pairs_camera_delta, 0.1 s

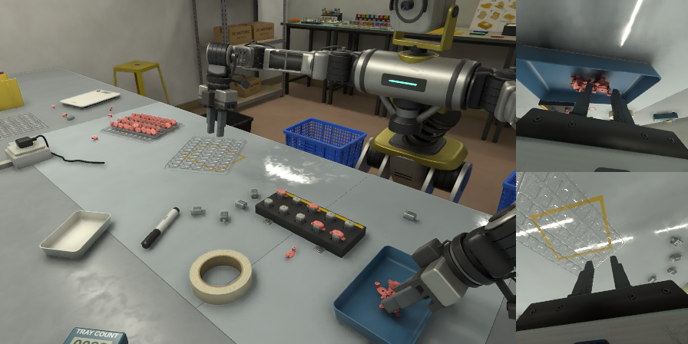R -121 -118 1003, -10 93 36, 73 32 -60, 31. L 221 199 558, -46 59 66, -68 24 -69, 34. Base. Camera 486, -2 -88 -48

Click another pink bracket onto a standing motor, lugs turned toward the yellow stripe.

L: position x=+0 y=-3 z=-1 grip=-34 | base forward=+0 left=+0 turn_left=+0.0
